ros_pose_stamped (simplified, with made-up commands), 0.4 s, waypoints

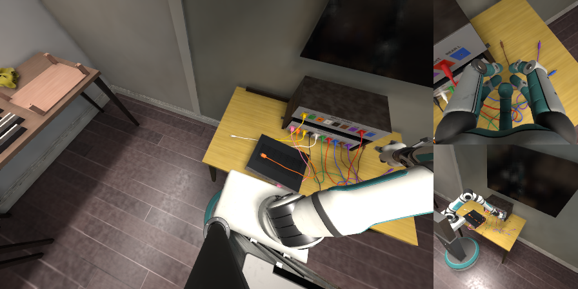R 557 -474 965, 55 -34 -76, -83 -13 -54, 24, tips 0 -23 147, 22 -7 147, 9 13 146, 12 -17 93, -15 -5 147. Base. Camera -2 207 1638, 39 16 -91, 37 -93 0
pose: {position: {x: 0.5571, y: -0.4742, z: 0.9654}, orientation: {x: -0.672, y: 0.654, z: -0.338, w: 0.075}}
gripper: {position: 0.0238}
thumb: {thumb_x: 0.0000, thumb_y: -0.0228, thumb_z: 0.1468}
index: {index_x: 0.0217, index_y: -0.0067, index_z: 0.1468}
middle: {middle_x: 0.0093, middle_y: 0.0131, middle_z: 0.1465}
ring: {ring_x: 0.0122, ring_y: -0.0170, ring_z: 0.0931}
little: {little_x: -0.0155, little_y: -0.0049, little_z: 0.1465}
base: {forward: 0.0000, left: 0.0000, turn_left: 0.000}

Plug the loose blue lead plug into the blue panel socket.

pose: {position: {x: 0.5254, y: -0.5434, z: 0.9024}, orientation: {x: -0.498, y: 0.797, z: -0.340, w: -0.037}}
gripper: {position: 0.0240}
thumb: {thumb_x: 0.0000, thumb_y: -0.0226, thumb_z: 0.1468}
index: {index_x: 0.0212, index_y: -0.0060, index_z: 0.1460}
middle: {middle_x: 0.0093, middle_y: 0.0130, middle_z: 0.1465}
ring: {ring_x: 0.0120, ring_y: -0.0167, ring_z: 0.0936}
little: {little_x: -0.0154, little_y: -0.0050, little_z: 0.1466}
base: {forward: -0.0002, left: 0.0001, turn_left: 0.000}
